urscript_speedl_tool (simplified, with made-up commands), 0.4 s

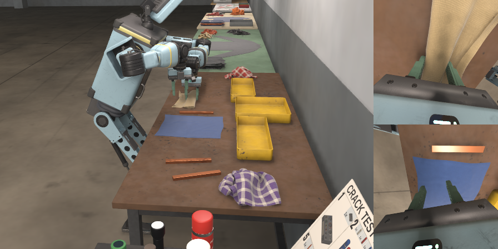R -41 561 1852, 0 100 -1, 99 0 16, 50. L 20 685 2151, 0 100 0, -99 0 12, 51. Base. Camera 701, -1 37 93, 100 1 0

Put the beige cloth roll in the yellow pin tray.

right: speedl(in_tool([0.000, 0.000, 0.000, 0.00, 0.00, 0.00]), a=5)
right: rq_move(138)
left: speedl(in_tool([0.000, 0.000, -0.008, 0.00, 0.00, 0.00]), a=5)
left: rq_move(159)
set_base([0.000, 0.000, 0.000])
